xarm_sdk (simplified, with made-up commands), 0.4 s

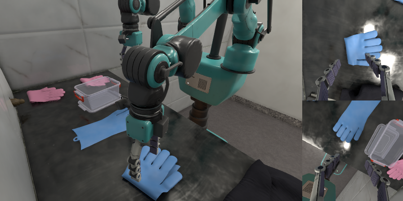R 532 -77 191, -1 0 -100, 33 -94 0, 82. L 750 294 97, 0 0 -100, -93 -37 0, 81. Camera 921 508 450, -56 -65 -52, -76 64 2
right.set_servo_cartesian([531.6, -77.3, 191.1, 180.0, 0.4, 19.2])
right.set_gripper_position(600)
left.set_servo_cartesian([749.6, 294.3, 97.2, -180.0, 0.1, -68.5])
left.set_gripper_position(592)

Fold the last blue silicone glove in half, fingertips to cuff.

right.set_servo_cartesian([619.5, -30.2, 150.3, 180.0, -0.2, 48.9])
right.set_gripper_position(433)
left.set_servo_cartesian([682.2, 291.4, 171.4, -180.0, 0.1, -68.5])
left.set_gripper_position(850)
